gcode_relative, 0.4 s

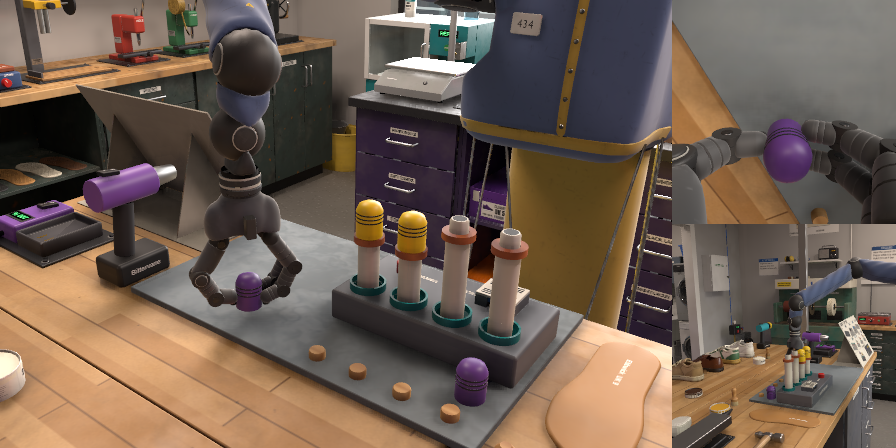R 845 -172 924, 0 1 -100, -87 50 0, 29, tips 0 -26 157, 15 25 160, -15 26 160. Base. Camera 1459 473 1428, -73 -56 -39, -61 79 0

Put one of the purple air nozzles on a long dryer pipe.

G91 G1 X-2.5 Y5.6 Z91.7 A0.0 B0.0 C0.0 S14.3
